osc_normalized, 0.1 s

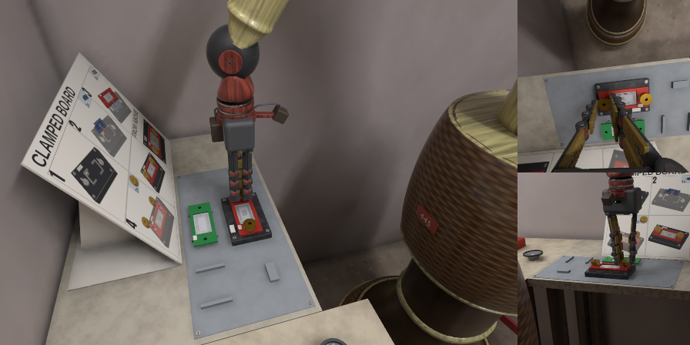R 562 -139 55, 0 -1 -100, 1 100 -1, 24. Camera 627 354 492, -16 -76 -63, -98 21 0

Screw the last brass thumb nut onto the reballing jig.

[0.000, 0.000, 0.000, -0.005, -0.005, -0.321, 0.71]
